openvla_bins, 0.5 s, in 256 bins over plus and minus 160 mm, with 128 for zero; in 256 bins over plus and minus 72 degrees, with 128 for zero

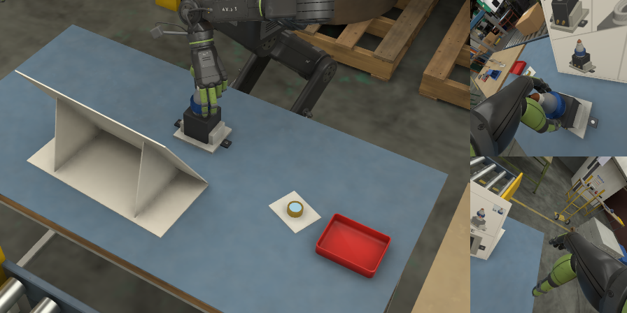R -511 -407 1557, -2 68 73, -70 51 -49, 96, tips 15 -12 123, 21 106 124, 4 106 125, -13 107 122, -28 104 102. L -79 -138 1615, -2 68 74, -32 -70 63, 63, tips 15 -8 124, 24 -86 125, 6 -85 125, -10 -41 65, -22 -39 59. Base. Camera 2069, 2 -68 -73

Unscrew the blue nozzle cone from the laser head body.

128 129 128 128 128 128 255 128 128 128 128 128 128 128 128 128 128 128 128 128 128 128 127 130 126 126 196 201 168 128 128 128 128 128 128 128 128 128 128 128 129 128 128 128 128 128 128
